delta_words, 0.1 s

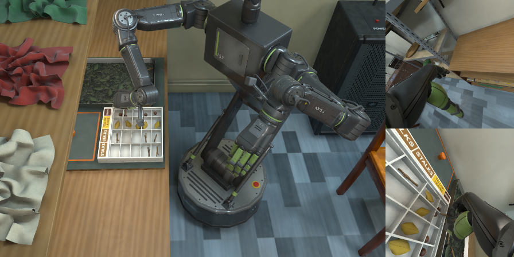R -229 1162 1078, -2 86 52, -100 -5 5, 0, tips 17 37 106, 19 53 107, 7 44 66, -10 41 60, -21 40 54. L 182 846 616, 0 100 0, 72 0 69, 96, tips 15 12 123, 21 -106 124, 4 -106 125, -13 -107 122, -28 -104 102. Base. Camera 1231, 4 77 64, 100 -5 0

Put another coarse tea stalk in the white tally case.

R right 22 up 1 near 57 tipaway 8 ccw 1t500504498i500498499m500500500r500500500l501500500 L right 0 B500500500
